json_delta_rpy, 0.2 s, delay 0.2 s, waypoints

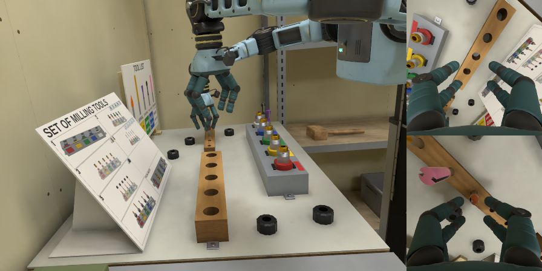R 546 -289 74, -1 0 -100, -71 70 1, 31, tips 19 -24 131, 19 24 131, -19 24 131, -19 -24 131. L 494 160 236, 1 0 -100, 86 51 0, 46, tips 19 30 131, 19 -31 131, -19 -31 131, -19 31 131. Base. Camera 474 827 376, 7 -95 -29, -100 -5 -9

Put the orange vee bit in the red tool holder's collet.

{"right": {"position": {"x": 0.0, "y": 0.0, "z": -24.0}, "rotation": {"roll": -0.3, "pitch": -0.6, "yaw": 0.2}, "grip": 0.29, "thumb": {"thumb_x": 0.0, "thumb_y": -0.4, "thumb_z": -0.4}, "index": {"index_x": 0.0, "index_y": -0.1, "index_z": 0.0}, "middle": {"middle_x": 0.0, "middle_y": -0.7, "middle_z": 0.3}, "ring": {"ring_x": 0.0, "ring_y": 0.2, "ring_z": -0.1}}, "left": {"position": {"x": -0.3, "y": 0.0, "z": -0.2}, "rotation": {"roll": -0.3, "pitch": 0.5, "yaw": 0.1}, "thumb": {"thumb_x": 0.0, "thumb_y": 0.1, "thumb_z": 0.0}, "index": {"index_x": 0.0, "index_y": -0.5, "index_z": 0.0}, "middle": {"middle_x": 0.0, "middle_y": 0.1, "middle_z": 0.1}, "ring": {"ring_x": 0.0, "ring_y": 0.3, "ring_z": 0.0}}, "base": {"forward": 0.0, "left": 0.1, "turn_left": 0.0}}
